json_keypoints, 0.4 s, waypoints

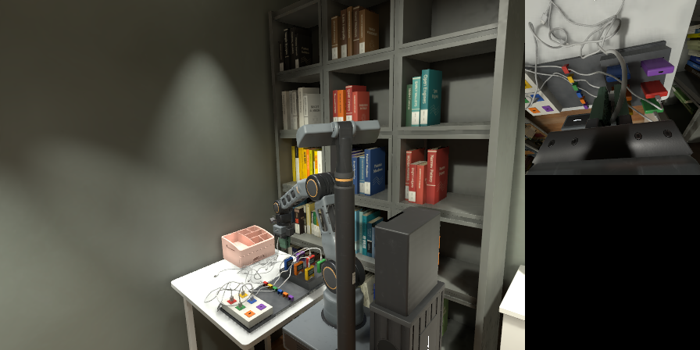R 451 -112 174, 0 1 -100, 0 -100 -1, 10. Base. Camera -495 832 762, 74 -65 -18, -67 -74 -6
{"arm": {"points": [452.0, -112.9, 294.2, 451.5, -97.0, 174.3, 451.3, -127.1, 174.1]}, "base": [0.0, 0.0, 0.000]}

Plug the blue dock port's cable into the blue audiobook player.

{"arm": {"points": [442.9, -124.2, 271.3, 443.0, -113.7, 151.3, 442.9, -134.8, 151.3]}, "base": [0.1, 0.0, 0.000]}
